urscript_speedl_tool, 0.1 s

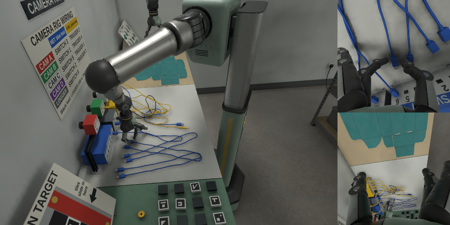R -113 455 1408, 0 100 -1, 100 0 -3, 126, tips 0 -76 145, 23 102 129, 0 74 147, -23 102 129. L -237 763 751, 0 100 0, -52 0 -85, 23, tips 0 22 145, 23 -99 132, 0 -20 146, -23 -103 129. Base. Camera 791, -3 62 78, 100 5 0

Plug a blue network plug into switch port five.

speedl(in_tool([0.000, 0.000, 0.000, 0.00, 0.00, 0.00]), a=5) # right
rq_move(0) # right
set_thumb([0.000, 0.000, 0.000]) # right
set_index([0.000, 0.000, 0.000]) # right
set_middle([0.000, 0.000, 0.000]) # right
set_ring([0.000, 0.000, 0.000]) # right
speedl(in_tool([0.001, 0.003, 0.039, 0.00, 0.00, 0.00]), a=5) # left
rq_move(207) # left
set_thumb([0.000, 0.000, 0.000]) # left
set_index([0.000, 0.000, 0.000]) # left
set_middle([0.000, 0.000, 0.000]) # left
set_ring([0.000, 0.000, 0.000]) # left
set_base([0.000, 0.000, 0.00])
